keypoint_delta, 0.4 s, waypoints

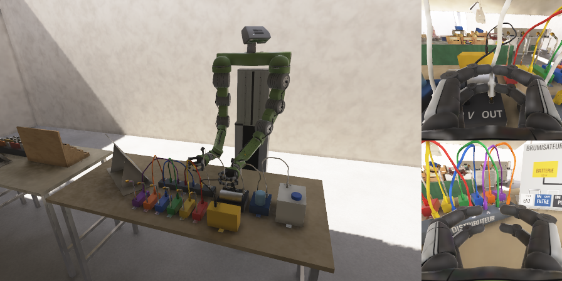R -153 732 1355, -69 6 -72, -72 -1 69, 26, tips 18 -21 131, 18 21 131, -18 21 131, -18 -21 131. L 60 719 1142, -39 -1 -92, -92 0 39, 0, tips 19 8 129, 18 -7 132, -18 -12 130, -18 12 130. Base. Camera 827, -1 38 93, 100 3 0

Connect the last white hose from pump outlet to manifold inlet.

R500500500498500504504500497t500500500i500500500m500500500r500500500 L500511500500502499500502499t500483488i500528475m500528478r500473480 B500500500
